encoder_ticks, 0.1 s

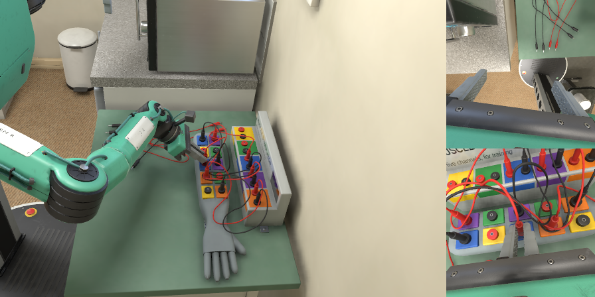R joints 75 15 -101 97 26 -69 87, 642 59 94, 70 16 -69, 22 -97 1, 11. L joints 117 77 -80 137 -57 109 -114, 320 328 412, 0 0 -100, 0 -100 0, 110. Torso joints 675. Camera 731 -821 931, -3 74 -67, 99 12 10
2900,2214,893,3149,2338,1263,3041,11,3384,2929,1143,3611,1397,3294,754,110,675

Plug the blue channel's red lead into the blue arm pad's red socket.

2888,2210,888,3134,2338,1275,3039,0,3382,2928,1141,3609,1394,3293,752,110,675
